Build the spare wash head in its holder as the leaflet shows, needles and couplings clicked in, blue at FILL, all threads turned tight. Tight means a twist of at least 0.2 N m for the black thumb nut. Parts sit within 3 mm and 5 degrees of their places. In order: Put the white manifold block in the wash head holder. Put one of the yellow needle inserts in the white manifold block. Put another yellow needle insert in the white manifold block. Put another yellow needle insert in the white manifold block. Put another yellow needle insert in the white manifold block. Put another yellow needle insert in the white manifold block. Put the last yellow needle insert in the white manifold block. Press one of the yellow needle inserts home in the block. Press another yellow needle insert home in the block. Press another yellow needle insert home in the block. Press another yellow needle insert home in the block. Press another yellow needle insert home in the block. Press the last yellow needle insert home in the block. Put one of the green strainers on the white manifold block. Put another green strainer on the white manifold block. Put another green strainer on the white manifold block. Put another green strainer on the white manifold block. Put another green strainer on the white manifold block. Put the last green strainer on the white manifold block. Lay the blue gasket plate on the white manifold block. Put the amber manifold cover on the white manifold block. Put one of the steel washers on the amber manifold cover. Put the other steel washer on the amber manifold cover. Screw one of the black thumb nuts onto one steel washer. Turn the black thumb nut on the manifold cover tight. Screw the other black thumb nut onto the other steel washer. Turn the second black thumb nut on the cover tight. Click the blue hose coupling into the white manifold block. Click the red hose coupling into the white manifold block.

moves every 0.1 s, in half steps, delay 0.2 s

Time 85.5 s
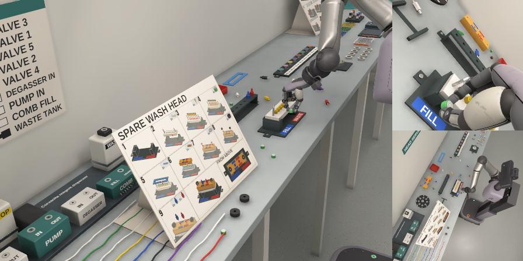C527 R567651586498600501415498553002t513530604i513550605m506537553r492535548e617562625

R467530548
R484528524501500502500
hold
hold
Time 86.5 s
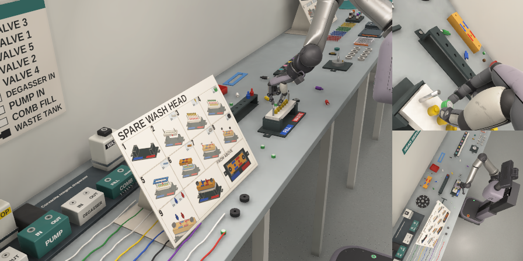C527 R560655596497600502415496553002t513530604i513550605m506537553r492535547e618564630

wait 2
R501506497501500502500
R501514497
R501520497
R499518498
R500516500
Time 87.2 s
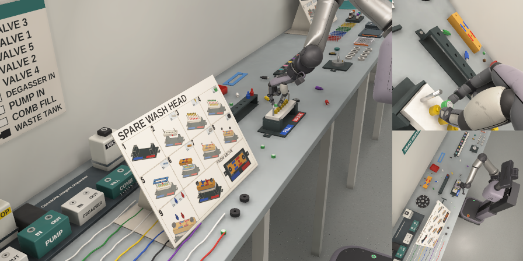C527 R560656596496600502415495553002t513530604i513550605m506537553r492535547e617565629

R500514500
R500514500
R502512499t500506499i501493498m500501500r500501499
Rt500502499i500498499m500501500r500501500
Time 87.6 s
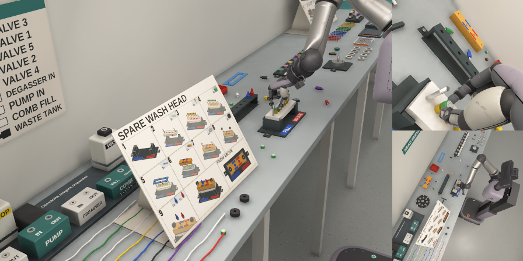C527 R560659596496600502415495553002t513530604i513550605m506537553r492535547e616567629

R501504497t500499500i500501500m500499500r500499500
Rt500498500i500502500m500499500r500499501
R499502498t500497500i500503500
Rt500496500i499504500
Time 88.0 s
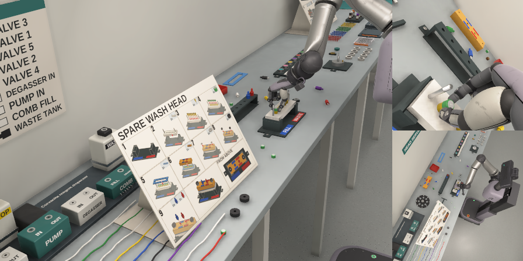C527 R560660596496600502415495553004t513528604i513552605m506537553r492535547e615567629

Rt500495500i500504500m500500504r500499503
Rm500500503r500499505
Ri500501500m500500506
Rr500500505
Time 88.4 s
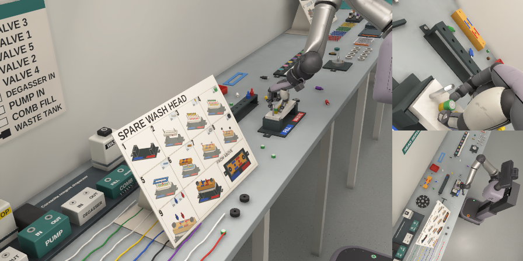C527 R560660596496600502415495553010t513524604i513556605m506537555r492534549e615567629

Rt500499500m500500502
Rm500500502
hold
hold
